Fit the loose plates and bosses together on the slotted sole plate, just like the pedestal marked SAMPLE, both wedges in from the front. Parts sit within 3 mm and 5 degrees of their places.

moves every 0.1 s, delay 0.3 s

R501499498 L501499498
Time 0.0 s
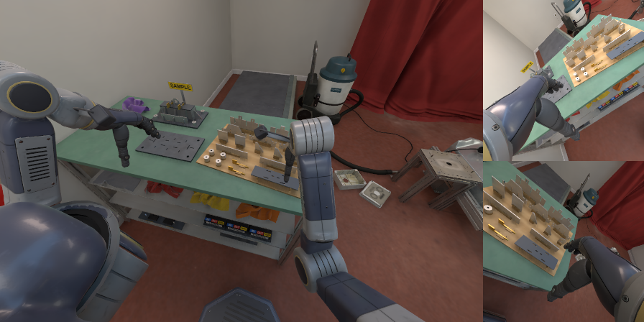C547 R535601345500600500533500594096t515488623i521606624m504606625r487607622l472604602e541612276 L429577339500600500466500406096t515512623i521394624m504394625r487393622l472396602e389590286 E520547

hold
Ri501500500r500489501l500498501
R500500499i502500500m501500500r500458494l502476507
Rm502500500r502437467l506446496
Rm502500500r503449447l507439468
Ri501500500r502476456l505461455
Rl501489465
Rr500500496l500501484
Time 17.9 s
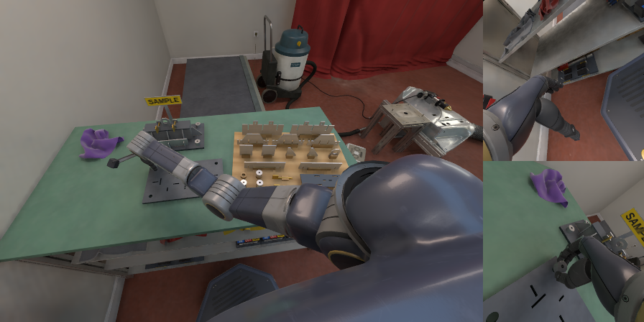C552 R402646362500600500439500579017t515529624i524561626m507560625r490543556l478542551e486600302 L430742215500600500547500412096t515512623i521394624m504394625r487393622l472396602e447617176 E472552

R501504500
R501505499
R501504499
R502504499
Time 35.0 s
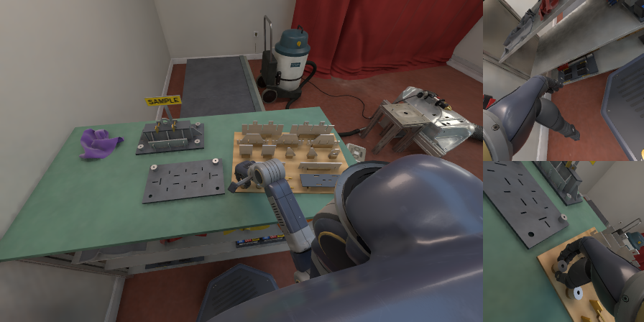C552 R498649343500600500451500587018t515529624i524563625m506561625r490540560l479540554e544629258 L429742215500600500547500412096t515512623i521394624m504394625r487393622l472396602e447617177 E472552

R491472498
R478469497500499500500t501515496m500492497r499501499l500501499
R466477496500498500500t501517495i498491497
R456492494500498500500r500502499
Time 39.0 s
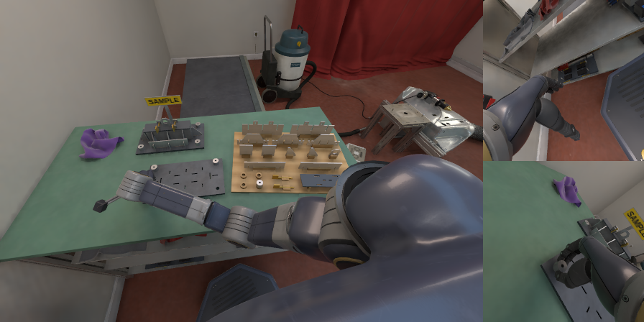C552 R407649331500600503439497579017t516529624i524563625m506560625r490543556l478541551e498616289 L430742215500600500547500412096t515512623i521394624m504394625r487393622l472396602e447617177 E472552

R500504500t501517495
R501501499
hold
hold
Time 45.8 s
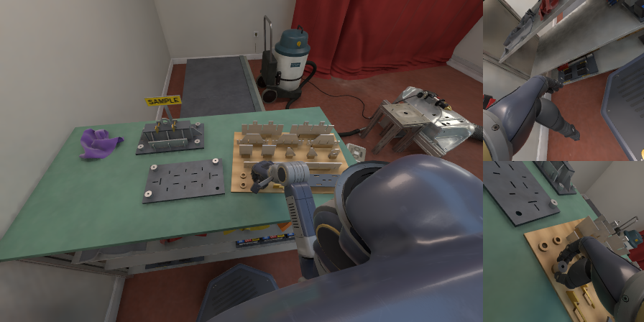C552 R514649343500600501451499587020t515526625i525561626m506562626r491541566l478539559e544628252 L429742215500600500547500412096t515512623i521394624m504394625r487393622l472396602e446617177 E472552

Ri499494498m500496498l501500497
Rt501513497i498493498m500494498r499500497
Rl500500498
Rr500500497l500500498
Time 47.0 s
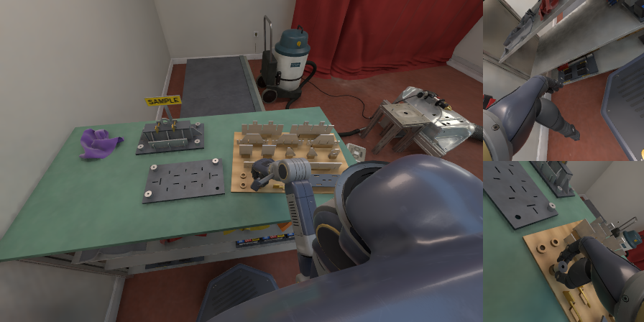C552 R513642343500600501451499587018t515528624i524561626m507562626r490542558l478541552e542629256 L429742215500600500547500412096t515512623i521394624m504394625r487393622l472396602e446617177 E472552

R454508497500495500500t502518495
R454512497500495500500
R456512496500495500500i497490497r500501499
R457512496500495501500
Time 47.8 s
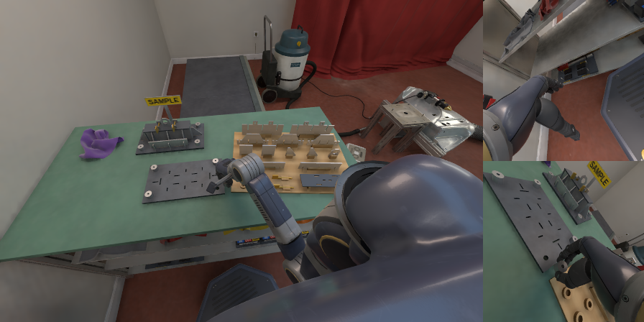C552 R477645340500600500440500580017t515529624i524561626m506561625r490543556l478542551e537630268 L429742215500600500547500412096t515512623i521394624m504394625r487393622l472396602e447617177 E472552

R499500499
hold
hold
R501499500
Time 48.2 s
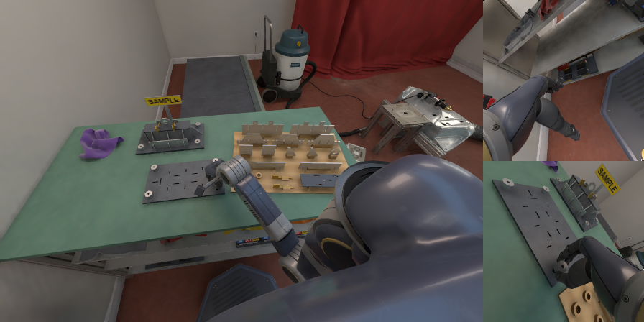C552 R471647340500600501438499579017t515529624i524561626m506561625r490543556l478542551e536630270 L429742215500600500547500412096t515512623i521394624m504394625r487393622l472396602e447617177 E472552

hold
R502499500
hold
R501499500
Ri498489496m500494498
hold
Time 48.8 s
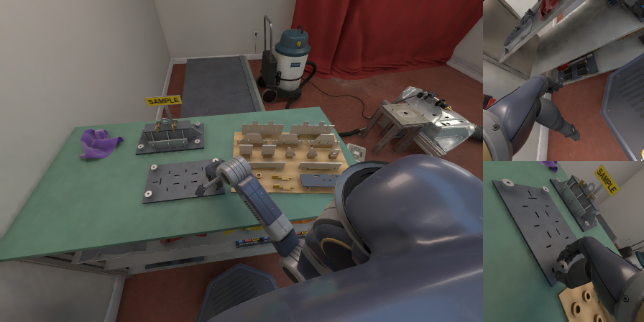C552 R472646340500600501438499579017t515529624i524561626m506561625r490543556l478542551e536630270 L429742215500600500547500412096t515512623i521394624m504394625r487393622l472396602e447617177 E472552

hold
R501500499498500502500
R502501499497500505500
R502503500498500504500
R501505500
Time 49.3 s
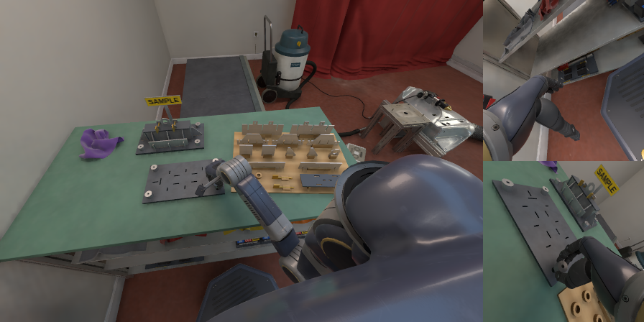C552 R472646340500600501438499579016t515529624i525560626m506561625r490543556l478542551e536630270 L429742215500600500547500412096t515512623i521394624m504394625r487393622l472396602e447617177 E472552

R500506499
R500505499
R501505499
R501505500
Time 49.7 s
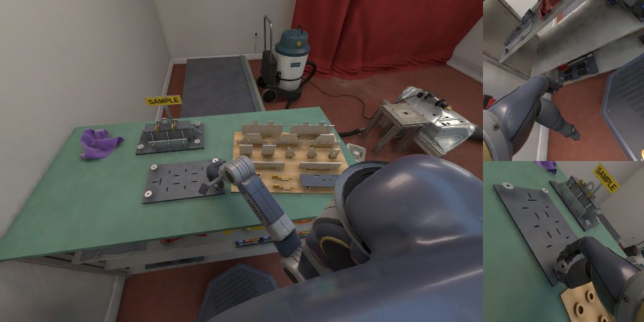C552 R472648340495600498438499579016t515529624i525560626m506561625r490543556l478542551e537630269 L429742215500600500547500412096t515512623i521394624m504394625r487393622l472396602e447617177 E472552

R500506500
R500504500
hold
R501501500
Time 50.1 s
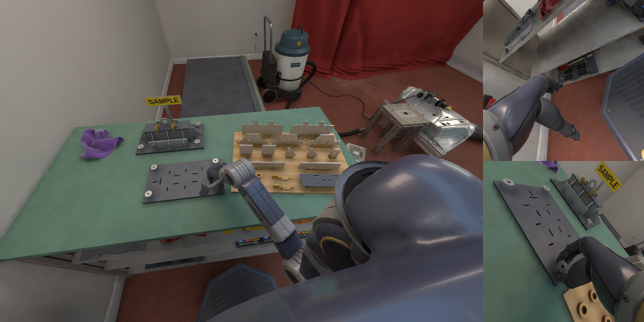C552 R472650340495600498438499579016t515529624i525560626m506561625r490543556l478542551e538630268 L429742215500600500547500412096t515512623i521394624m504394625r487393622l472396602e447617177 E472552

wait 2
Rt502510498i498494498m500497499
Rt500501500i500499500m500499500
Rt500499500i500501500m500501500
Rt500498500i500503500m500503500
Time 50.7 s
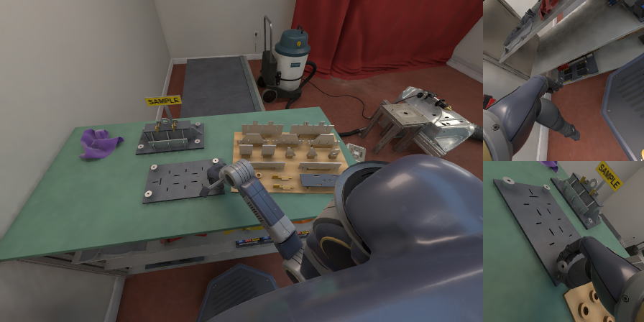C552 R471651340495600498438498579018t515528625i524561626m505561625r490543556l478542551e538630268 L429742215500600500547500412096t515512623i521394624m504394625r487393622l472396602e447617177 E472552

Rt500497500i500504500m500504500
Rt500494499i500510499m500508500r500499502l500499501
Rt500493499r500498504l500499504
Ri499505500r500497505l500499503
Rt501498500i499501500m501502500r500499506l501499505
Rt501502500
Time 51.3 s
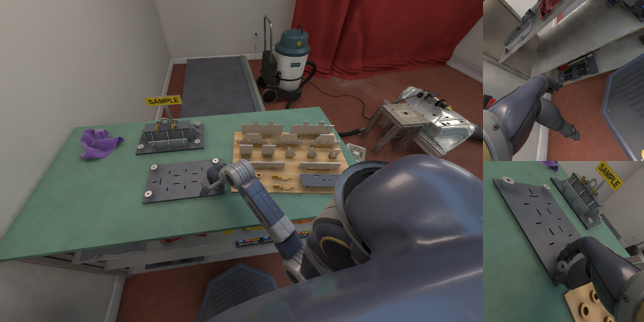C552 R472651340495600498438499579029t515524624i525568626m506567625r490542557l478541551e538630268 L429742215500600500547500412096t515512623i521394624m504394625r487393622l472396602e447617177 E472552

R501491500t500503501r500501504l500500503
R501472500r500500502l500500502
R505459503r500500502
R514458509500502500500t500501500
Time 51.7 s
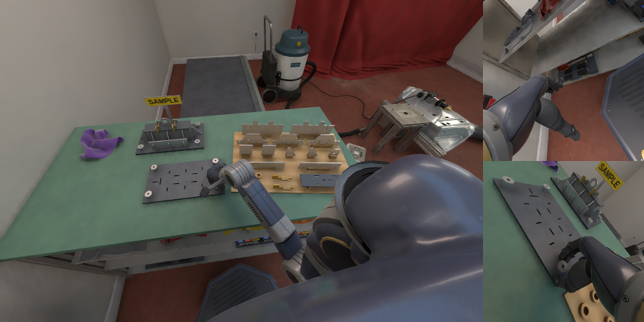C552 R472651340495600498438499579034t515521624i524571625m506570625r490541563l478540557e538630268 L429742215500600500547500412096t515512623i521394624m504394625r487393622l472396602e447617177 E472552

R525467516501505500500r500499501l501500501
R535481523501506500500
R541491527501507500500
R543495528501508500500l500499501
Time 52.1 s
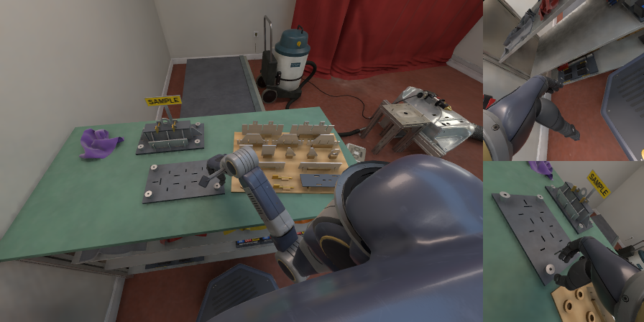C552 R476634343495600499440498580033t515523625i524571625m506571625r490541565l478540558e532630275 L430742215500600500547500412096t515512623i521394624m504394625r487393622l472396602e447617177 E472552

R543496527501508500500e493499508
R542496527501508500500
R541496528502507500500
R543496528502507499500
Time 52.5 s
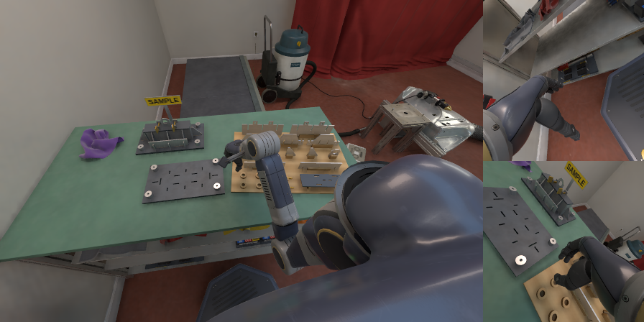C552 R494630355495600501450497586032t515523624i524571625m506571625r490540566l479539560e530630278 L429742215500600500547500412096t515512623i521394624m504394625r487393622l472396602e446617177 E472552

R543497527501508499500
R542496527501508500500
R542496527502508500500
R542496527502508499500
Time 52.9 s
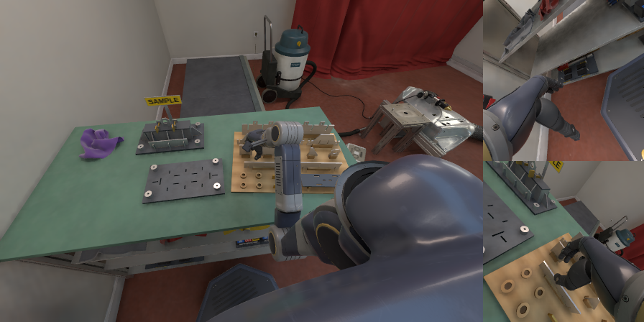C552 R513629368495600503460495591032t515523624i524571625m506571625r490540566l479539560e528628286 L429742215500600500547500412096t515512623i521394624m504394625r487393622l472396602e447617176 E472552

R542496527502508499500
R542496527502507500500
R542496527501507500500
R541496527501508499500
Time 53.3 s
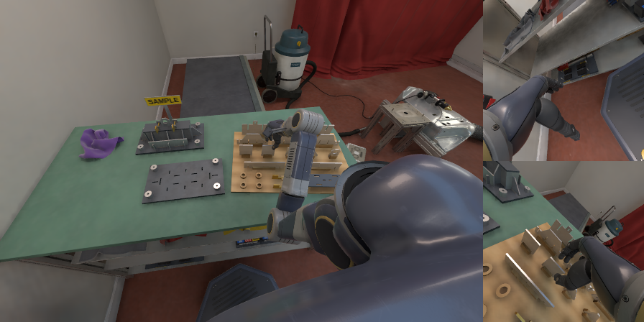C552 R531627380496600506471493596032t515523624i524571625m506571625r490540566l479539560e528625297 L429742215500600500547500412096t515512623i521394624m504394625r487393622l472396602e447617176 E472552

R542495527502508499500
R542495527502508499500
R542496527502508499500
R541496527502508499500
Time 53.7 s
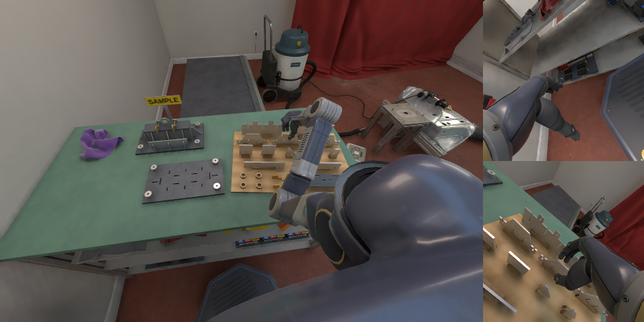C552 R550626393497600507482492598032t515523624i524571625m506571625r490540566l479539560e531619309 L429742215500600500547500412096t515512623i521394624m504394625r487393622l472396602e446617176 E472552

R541497526502508499500
R539501525502507499500
R532507520502506499500
R520516512501504499500
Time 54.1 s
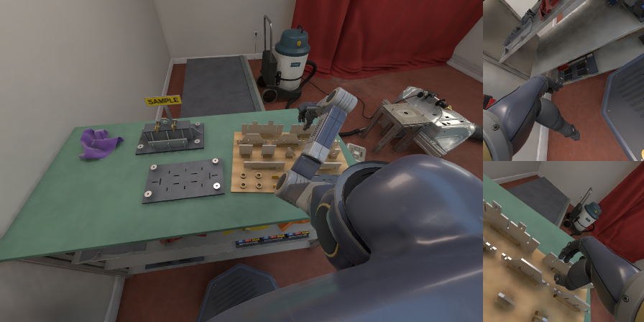C552 R566624404498600509493491599032t515523624i524571625m506571625r490540566l479539560e536613318 L429742215500600500547500412096t515512623i521394624m504394625r487393622l472396602e446617176 E472552

R509517506
R502508502
R500501499
hold
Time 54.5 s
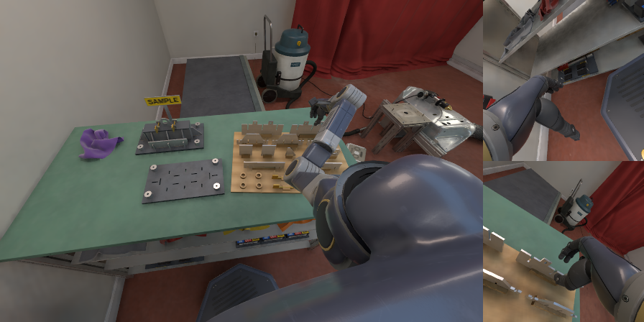C552 R581629414500599510501490599032t515523624i524571625m506571625r490540566l479539560e543607323 L429742215500600500547500412096t515512623i521394624m504394625r487393622l472396602e446617176 E472552

hold
hold
hold
R499498498
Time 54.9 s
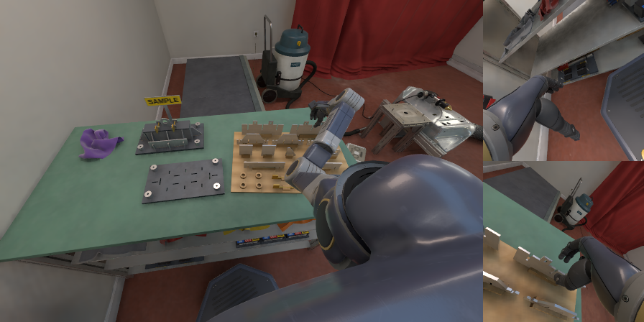C552 R581631414500599511501489599032t515523624i524571625m506571625r490540566l479539560e543607323 L429742215500600500547500412096t515512623i521394624m504394625r487393622l472396602e446617176 E472552

hold
R499499498
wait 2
R500506498t500504500i500497500m500497500
R501513498t500505500i500495500m500496500
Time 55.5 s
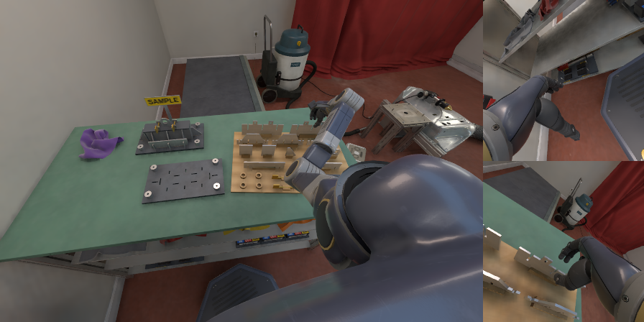C552 R581630414500599511501489599032t515523624i524571625m506571625r490540566l479539560e542608323 L429742215500600500547500412096t515512623i521394624m504394625r487393622l472396602e446617176 E472552

R501515499t500505500m500495500
R501513499t500505500i500495500m500495500
R500507498t500504500i500495500m500496500
Ri500499500m500499500l500500499
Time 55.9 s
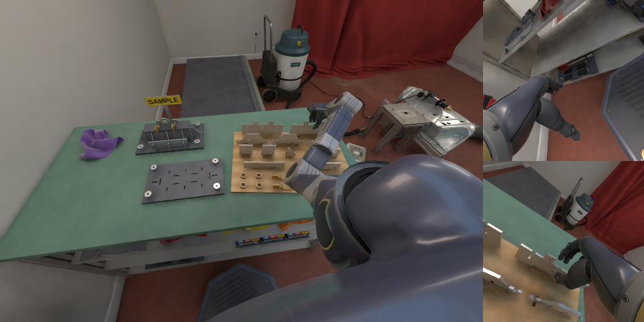C552 R581635414500599511501489599024t515528624i524566625m506567625r490540566l479539560e542609322 L429742215500600500547500412096t515512623i521394624m504394625r487393622l472396602e446617176 E472552

Rt501508498i499496499m500496499r500501498l500501498
Rt501514496i499494498m500494498r500500497l501500497
Rt501514496i499493498m499493498r500500497l501501497
R500499499t501516494i499492498m499492497r500500497
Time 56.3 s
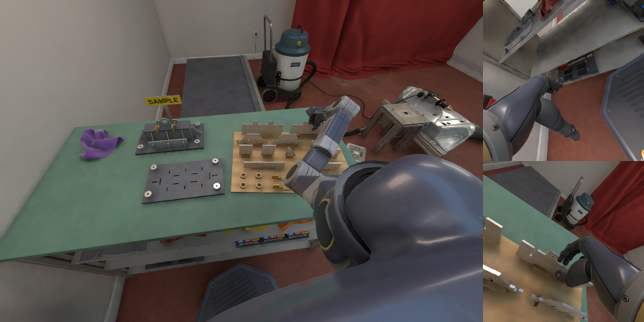C552 R581637414500599511501489599017t515531624i524563625m506564625r490540566l478539560e542610321 L429742215500600500547500412096t515512623i521394624m504394625r487393622l472396602e446617176 E472552

Rt502515493i499491497m499492496r500500497l501501498
Rm500493497r500500497l500500498
Rt502514494i499491497m500492497r500500497l500500498
Rl500500498
Rt502515494i498490497m500491497r500501497l500501498
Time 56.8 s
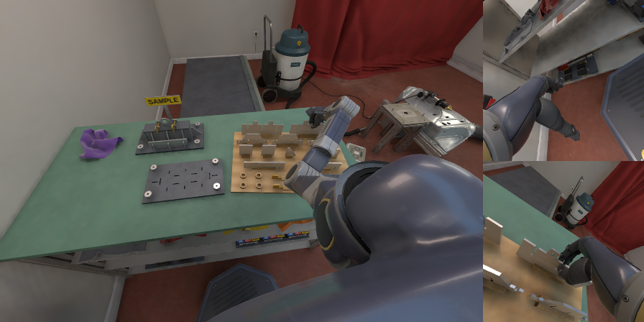C552 R581637414500599511501489599000t516543621i523557624m506557623r490540561l479540555e542610321 L429742215500600500547500412096t515512623i521394624m504394625r487393622l472396602e446617176 E472552

Rt502516493l500501498
hold
Rt502517492i499490496m499491496r500501499l500501498
R500497499
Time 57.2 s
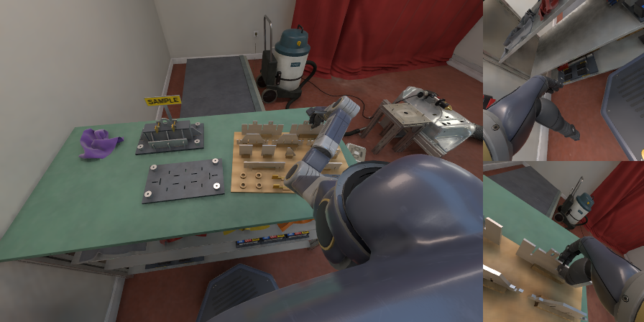C552 R581637414500599511501489599000t516543622i523556624m507556624r490541557l478541552e542610321 L429742215500600500547500412096t515512623i521394624m504394625r487393622l472396602e446617176 E472552

R500485499
R499471499t502518492i498490496r499501499
R497456498
R492450494e496487512
R479458488500499500500e488494506
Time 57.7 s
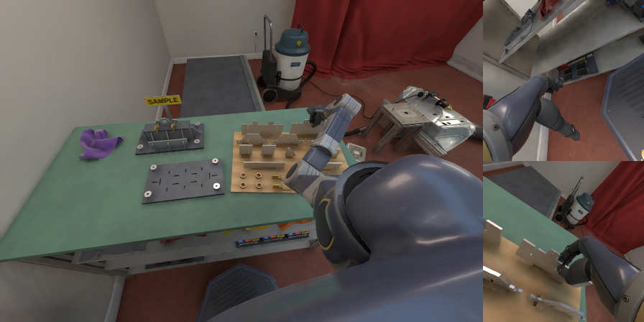C552 R581632414500599511501489599000t516543622i523556624m507556624r490542556l478542551e542608322 L429742215500600500547500412096t515512623i521394624m504394625r487393622l472396602e446617176 E472552

R465472483
R457485479499499500500
R454493477500498500500
R453497477
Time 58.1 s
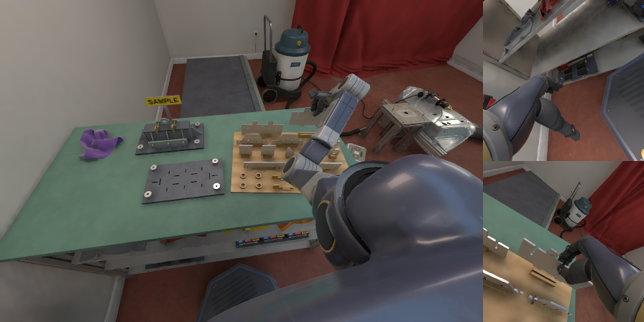C552 R574617411500599511501489599000t516543622i523556624m507556624r490542556l478542551e540606325 L429742215500600500547500412096t515512623i521394624m504394625r487393622l472396602e446617176 E472552

R453497477499499500500
R453498476499498500500
R453498477
R453497477499498501500
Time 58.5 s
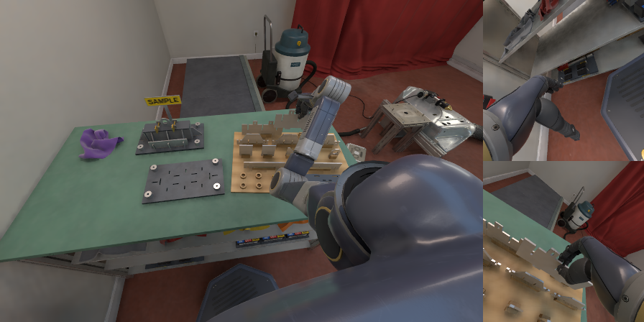C552 R552614400500599511499489599000t516543622i523556624m507556624r490542556l478542551e529614315 L429742215500600500547500412096t515512623i521394624m504394625r487393622l472396602e446617176 E472552

R453497477
R453497477499499500500
R454497477500499500500
R454497477500498500500
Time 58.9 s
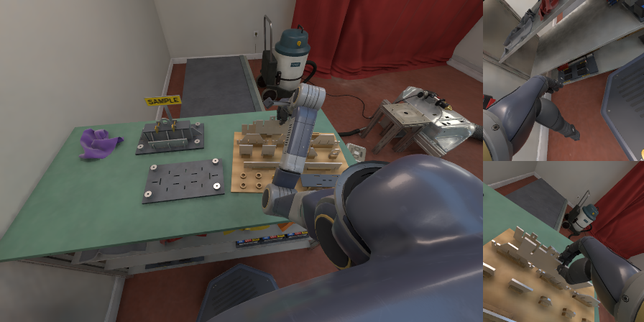C552 R531613390499599510496490599000t516543622i523556624m507556624r490542556l478542551e523619306 L429742215500600500547500412096t515512623i521394624m504394625r487393622l472396602e447617176 E472552

R454497477499498500500
R455497477
R455497478500499500500
R454497478500498500500
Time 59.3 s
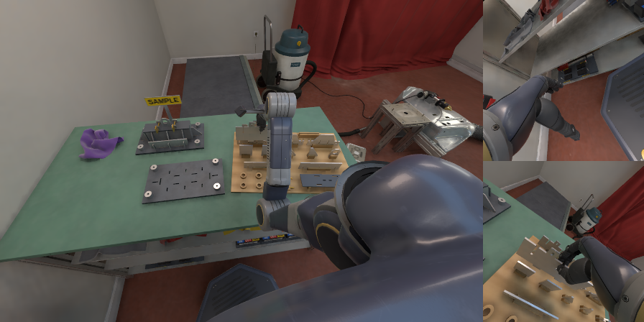C552 R510613380500600510494490599000t516543622i523556624m507556624r490542556l478542551e519622299 L429742215500600500547500412096t515512623i521394624m504394625r487393622l472396602e447617176 E472552

R454497477
R455497477499498501500
R455497477
R455497478500499500500
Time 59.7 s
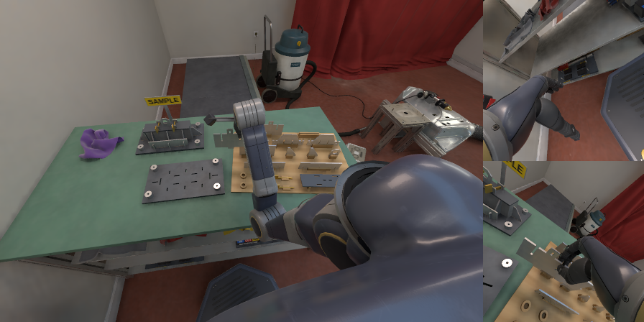C552 R489613370500600510492490599000t516543622i523556624m507556624r490542556l478542551e515623294 L429742215500600500547500412096t515512623i521394624m504394625r487393622l472396602e447617176 E472552

R455497478500498500500
R454497477
R455497477499499500500
R455497477499498500500
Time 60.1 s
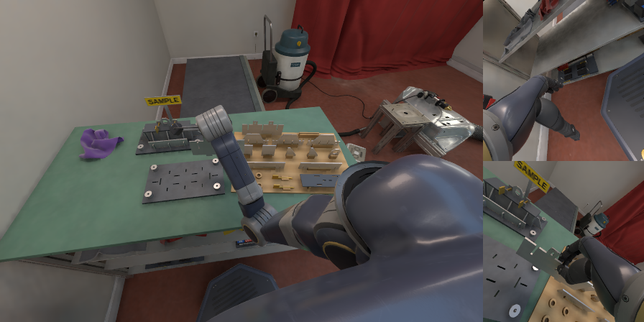C552 R469612361499600509490491599000t516543622i523556625m507556624r490542556l478542551e509621293 L430742215500600500547500412096t515512623i521394624m504394625r487393622l472396602e447617176 E472552

R456499478
R459508480500499501500
R465519482500498501500i498489496m499490495r500501500
R479531488
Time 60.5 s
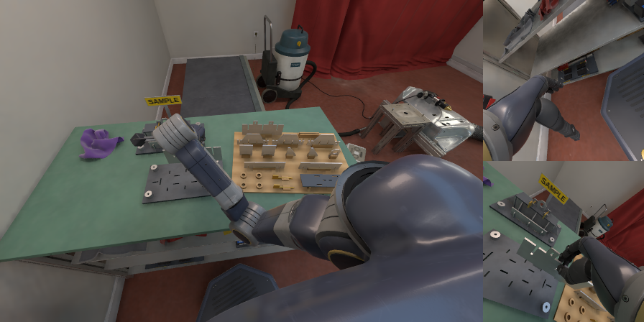C552 R448612351499600508488492599000t516543622i523556624m507556624r490542556l478542551e501617291 L430742215500600500547500412096t515512623i521394624m504394625r487393622l472396602e447617176 E472552

R493539495
R500537499
R502528500
R502514500
